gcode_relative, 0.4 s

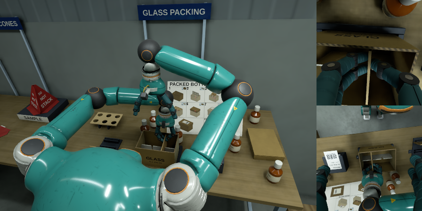R 295 -78 1223, 0 0 -100, 0 100 0, 126, tips 0 -75 146, 12 74 147, -12 74 147. L 432 -66 962, -2 5 -100, 6 -100 -5, 0, tips 0 9 145, 12 -8 146, -12 -8 146. Base. Camera -282 -295 1681, 78 27 -57, 29 -96 -6

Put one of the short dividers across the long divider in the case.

T2 G91 G1 X-0.2 Y-0.3 Z-32.1
